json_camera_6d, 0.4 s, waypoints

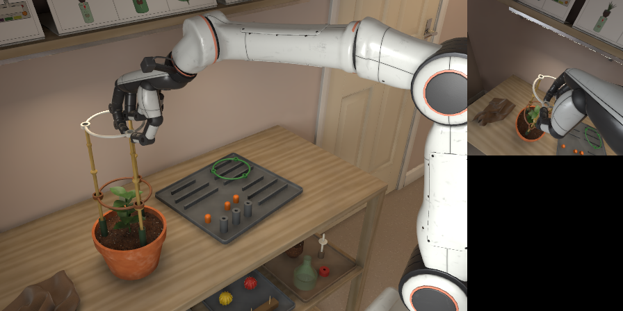R -219 -34 984, -25 89 38, -72 -43 55, 5, tips 25 46 154, 26 82 156, 9 64 89, -14 60 79, -31 59 72. Camera 887, 1 -85 -52
{"arm": {"position": [-0.219, -0.034, 0.984], "rotation": [-0.651, 0.133, -0.747, -0.716, -0.434, 0.547], "gripper": 0.005, "thumb": [0.025, 0.046, 0.154], "index": [0.026, 0.082, 0.156], "middle": [0.009, 0.064, 0.089], "ring": [-0.014, 0.060, 0.079], "little": [-0.031, 0.059, 0.072]}}

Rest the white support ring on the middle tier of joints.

{"arm": {"position": [-0.218, 0.017, 1.016], "rotation": [-0.651, 0.133, -0.747, -0.716, -0.433, 0.547], "gripper": 0.000, "thumb": [0.025, 0.053, 0.152], "index": [0.027, 0.075, 0.153], "middle": [0.009, 0.063, 0.089], "ring": [-0.015, 0.060, 0.080], "little": [-0.030, 0.059, 0.073]}}
